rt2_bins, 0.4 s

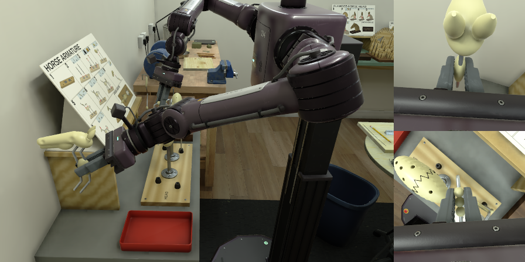R 455 -96 257, 29 23 -93, 65 -76 1, 12. L 611 352 294, 89 17 -42, 19 -98 0, 14. Base. Camera 390 921 705, -6 -87 -49, -100 6 2

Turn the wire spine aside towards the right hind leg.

0 132 120 128 128 129 69 255 128 128 128 128 128 128 255 128 128 128
